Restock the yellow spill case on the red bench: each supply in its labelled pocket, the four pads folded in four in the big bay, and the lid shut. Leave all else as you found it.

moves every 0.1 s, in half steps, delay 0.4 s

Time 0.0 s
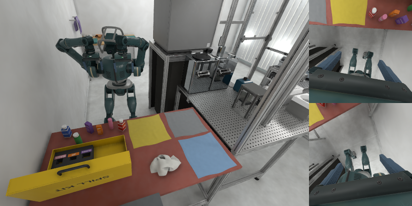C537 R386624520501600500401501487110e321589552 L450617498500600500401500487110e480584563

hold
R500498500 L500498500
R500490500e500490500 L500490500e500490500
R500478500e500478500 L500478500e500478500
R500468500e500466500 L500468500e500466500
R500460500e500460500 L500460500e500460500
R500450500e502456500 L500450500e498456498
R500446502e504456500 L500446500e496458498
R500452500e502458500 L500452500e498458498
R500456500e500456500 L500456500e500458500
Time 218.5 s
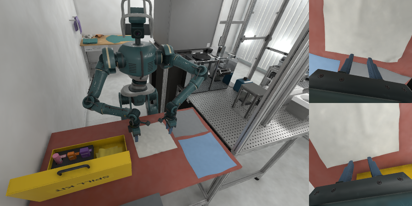C537 R475701412500600500530500405042e404644436 L534701432500600500470500595041e582601469

R502514500 L500514500
R500514500 L500514500e500520504
R500514500 L500514500e502522506
R500512500 L500512500e502520506
hold
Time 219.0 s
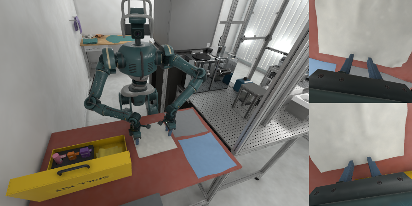C537 R476707411500600500533500405041e406645437 L534707432500600500467500594041e580605469

L500502500500500500497
R500506500500500500497 L500502500500500500509
R500506500500500500509
hold
hold
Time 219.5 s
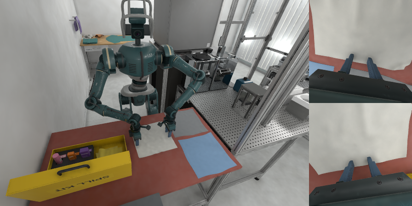C537 R476710411500600500533500406041e406646437 L534710433500600500467500594041e580609470

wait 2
R500504500500500500490 L500504500500500500490
R500504500500500500490 L500504500500500500490
R500504500500500500490 L502504498500500500490
R498504500500500500490 L502504498500500500490
R498504500500500500490 L500504498500500500490
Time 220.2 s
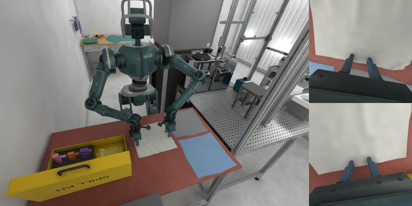C537 R476710411500600500533500406040e406646437 L534710433500600500467500594040e581609470

R500504500500500500490 L500504500500500500490
R500504500500500500490 L500504500500500500492
R500504500500500500494 L500504500500500500495
R498504500500500500495
hold
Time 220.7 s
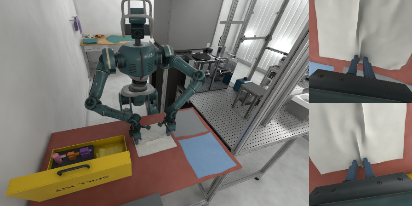C537 R476709411500600500533500406016e406646437 L534710432500600500467500594013e580609470

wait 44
R498502502 L500500502
R498498502 L500498502
R498492500 L500492500
R500484498 L500484498
R502470498 L500470500
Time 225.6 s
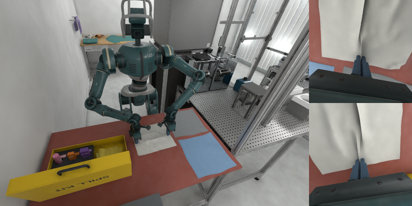C537 R476709411500600500533500406003e406646437 L534710432500600500467500594003e580609470

R502456498 L502456500
R505444494498498500500 L504442500498496500500
R507436489498494498500 L504436502498494498500
R511434489498492498500 L504432502498494498500
R511436487498492498500 L506434502496492498500e517456513
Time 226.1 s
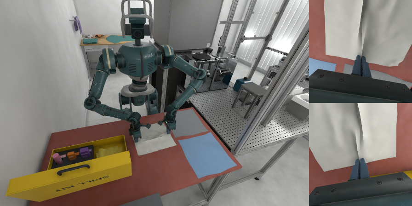C537 R476705411500600500533500406003e406645436 L534705433500600500467500594003e582607470

R517440485496492498500 L506438502496490498500e513456513
R520444478496490498500 L506442504496488498500
R528452472494482498500 L506452504496484498500
R531464467494476496500 L506464505496478496500
R537468463494474495500 L506470504494474495500
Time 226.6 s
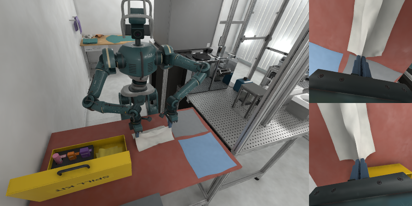C537 R479688408501600498538498408003e406640432 L535688433501600497462503592003e586598474

R537470461492474495500 L506470505494474495500
R539470463492474495500 L506470505494474495500
R537470463492476495500 L508470505494474495500
R535472465494478495500 L506474505494476496500
R530478470494480496500 L506478505494480496500
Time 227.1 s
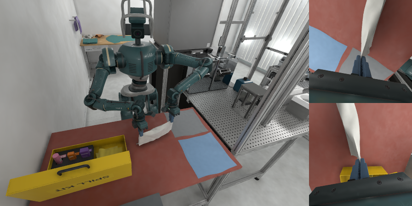C537 R487677400506600493555491417003e412633427 L537677434506600493445509583003e589590477

R522484478496484496500 L504484504496486496500
R515488487498490498500 L502488502498490498500
R507494493498496498500
hold
hold
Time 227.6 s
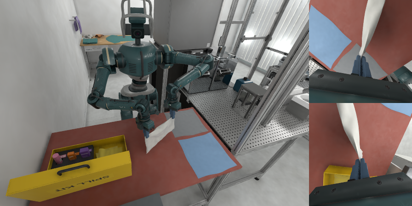C537 R496670391511599489570484430003e419628424 L539670435512599488430516569003e590587479

hold
R500500500
L500500502
hold
hold
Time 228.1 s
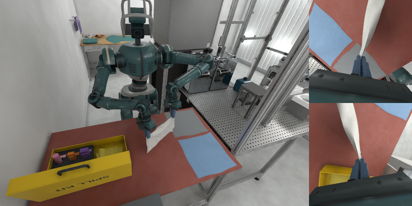C537 R497669390513598488572483433003e421627423 L539669435512599488428517567003e590586479

hold
R500506500 L500506500500500498500
R498514500 L500514500498500498500
R496524502498500498500 L498524502498500498500e491504491
R494530504496500496500 L494530504496500496500
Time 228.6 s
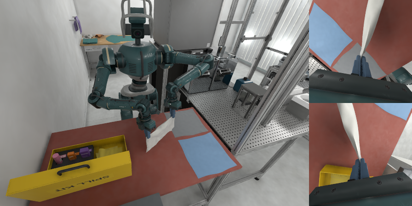C537 R497669390513598488572483433003e421627423 L539669435512599488428517567003e591586479

R491534511496498494500 L487534509496500496500
R483536515496500494500 L483536515496500496500
R478538522496500494500 L478536522496500494500
R474536526496500494500 L472536524496500494500
R470534526496500494500 L470536526496500494500
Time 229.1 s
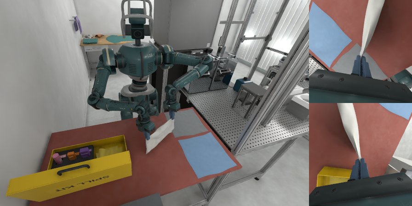C537 R496674391515598486572480433003e419630424 L538674436515598486428520567003e589587477

R470534526496500494500e453512518 L470536526496500494500
R472534526496500496500 L472534526496500496500
R472536526496500496500 L470534528496500496500
R470536528496500494500 L470536528494500495500
R470534528496498494500 L472536526494500495500
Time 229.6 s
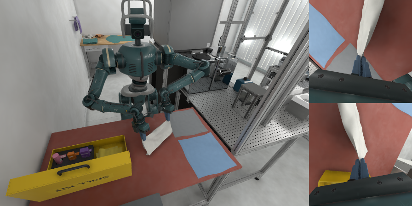C537 R490684397519596482570474434003e409636429 L532684442519596482429526566003e584593472

R472534526496500494500 L472534526496500494500
R474534524496500494500 L472534524496500494500
R472536526496500494500 L472534524496500494500
R470534526496500494500 L472534526496500496500e456534481
R472534528496500494500 L470536528496500496500e455538484
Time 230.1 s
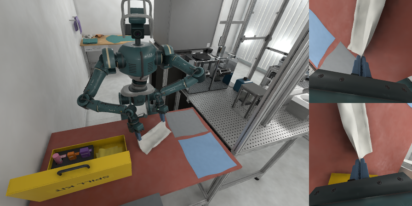C537 R482693404524595478570468436003e397639435 L524693449524594477431533564003e577602466

R474532526496500494500 L472532526496500494500
R476528522496500494500 L476526522496500494500
R479522518496500494500 L479520518496500494500
R485514513496500496500 L485516513496500496500
R489508509498500498500 L491510509496500498500
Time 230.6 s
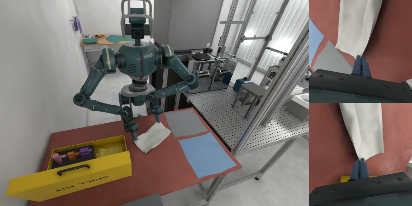C537 R475702411528592474567461437003e387642442 L517702456528592474432539563003e566612461

R496504504498500498500 L496504504498500498500
hold
hold
hold
R500500500500500500519 L500500500500500500519
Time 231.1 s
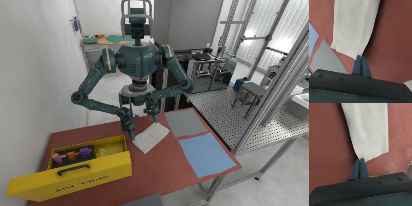C537 R471706414532590471566457439003e381643447 L513706460532590470434544561003e559620459

hold
hold
hold
hold
hold
hold
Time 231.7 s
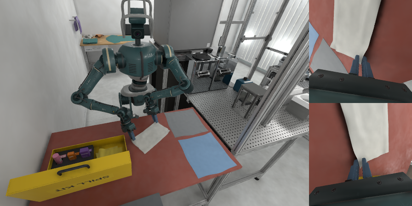C537 R471707415532590470566456439016e381643447 L513707460532590470434544561014e558620459

hold
R496492502502500502500 L496492504502500502500
R493484507502500502503 L493486507502500502503
R491478509502500504500 L491480509502500504500
R489476511504500504504 L489476509504500504500
R489472511506500505500 L491470507506502505500
R489472515507504507500 L492470503506504505503
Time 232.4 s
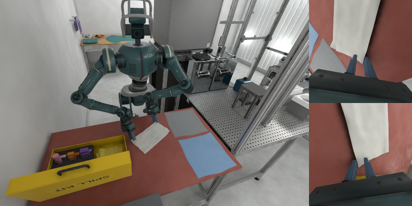C537 R470706415531590471566457438022e381642447 L512705461531590471434543562022e558620459

R495478514509512507500 L499476490509512507500
R501486512512520505503 L510486475510520505500
R507492511512526505500 L517492464512526505500
R511494509513528507500 L521496458512528505503e537456509
R511496511513528507500 L523496456513528507500e531454510
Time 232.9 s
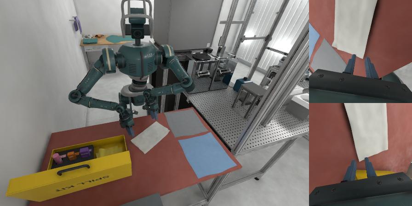C537 R467699418526593474567463435026e379639446 L509699462527593475434537565028e560616459

R511498511515528507504 L523496456513528507500e531458512
R511498511512528505500 L523496458514528505500
R511496509512528505500 L523496458514528505503
R511496511513528507500 L523496458512528505500
R511496511513528507503 L523496458513530507500
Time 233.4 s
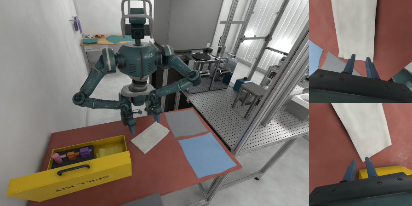C537 R469697421516597481551475417033e385643444 L514697452516597480450525583031e569606461

R511496511512528505500 L523496458513530507500
R511496511512528505500 L523494458512528505503
R511498513515528507500 L523494458512528505500
R513498513513528507500 L521496458510528505500
R515498513510530505500 L513498463508530505500
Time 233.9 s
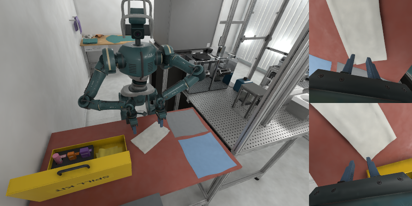C537 R472696424507599489528488405036e394647442 L520696441507599490472512595034e575598464

R517502513506530502503 L504502470508532505500e491500493
R519504513504530500500 L494504476504532504500
R519506513502530500500 L488506479502530502503
R521508512500532500500 L484508481500532502500
R523510514500532500500 L482510481500532504500
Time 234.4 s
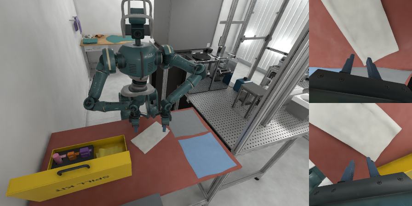C537 R476695428500600499502499400036e402650442 L525695431500600499497501600037e577597465

R521508514500532498500 L482510481500532504500
R521508514498532498503 L484508481502532502500
R521508514498530498500 L482506481500532502500
R523508512500530500500 L483508483500530504500
R521508512500530500500 L485508483500530504500
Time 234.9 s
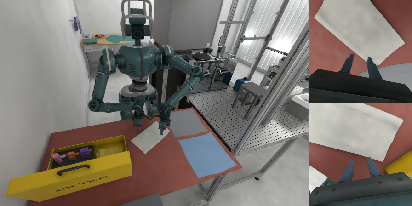C537 R481697431500600500474500403039e408655444 L521697425497600502526499597040e573599462

R519508513500530498500 L487508483500528502500
R517508511500526498500 L487508485500526502500e481508491
R515506511500522500500 L487506487500522502503e481506491
R513504507500516500500 L491504489500516502500
R510504505500512500500 L493504493500514502500
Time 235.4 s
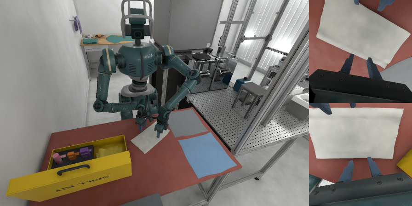C537 R487699435501600499448500415042e413659448 L517699420495600504552500585040e568604460

R508502503500510498500 L496502494500512502500
R504502504500508500500 L496502494500508500500
R502502504500506500500
hold
hold
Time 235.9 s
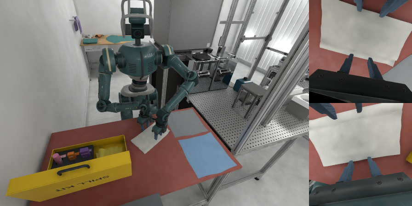C537 R490701437501600499434500425042e417661452 L515701418493600505566500575043e564606459

hold
R502506498 L500508500502500502500
R502516498 L500516502
R502522498 L498522502502500502500
R502524498 L498524502502500502500
R502522498 L498522502502500504500
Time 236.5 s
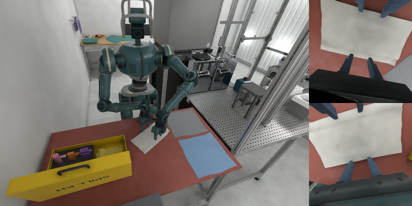C537 R491701437501600499432500427042e418661453 L514701417494600506568500573043e564607458

R504520498 L498520502
R502516498 L500516500
R500514500 L498516500
R500512500 L500514500
R500510500 L500510500
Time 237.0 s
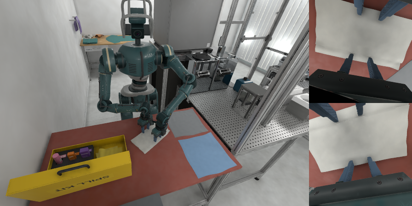C537 R491707437501600499432500427042e418662454 L514707418491599508568500573043e563611459

R500506500 L502504500500500500497
L500502500500500500496
hold
L500502500500500500503
hold
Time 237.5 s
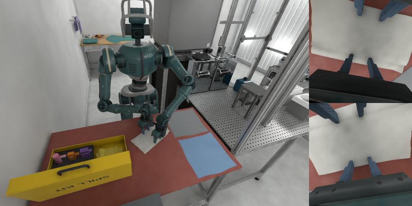C537 R492709436501600499432500427042e418662454 L514710418491599508568500573043e561614459

hold
hold
R500504500500500500490 L500504500500500500490
R500504500500500500490 L500504500500500500490
R500504500500500500490 L500504500500500500490
R498504500500500500490 L500504500500500500490
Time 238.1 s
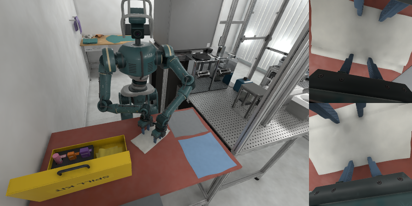C537 R492709436501600499432500427042e418662454 L514710418491599508568500573042e561614459

R498504500500500500490 L500504500500500502490
R498504500500500502490 L500504500500500502490
R500504500500500502492 L500504500500500500491
R500504500500500500494 L500504500500500500494
L500504500500500500495
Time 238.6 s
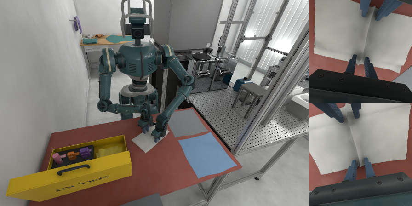C537 R492709436502600499432500427022e418662454 L514710418492599508568500573022e561614459

hold
hold
hold
hold
L502504502502500500490
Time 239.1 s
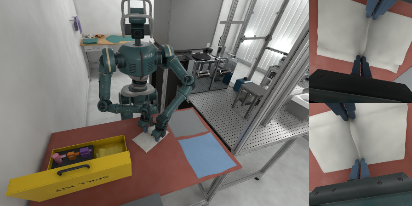C537 R492709436502600498432500427005e418662454 L514710417491599508568500573005e561614459

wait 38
R498502500 L500502502
R498498500 L500498502
R498494500 L500494500
R500490498 L500490500e502486498
R500484498 L500482500
R500476500 L500476500
R500466500 L500466500
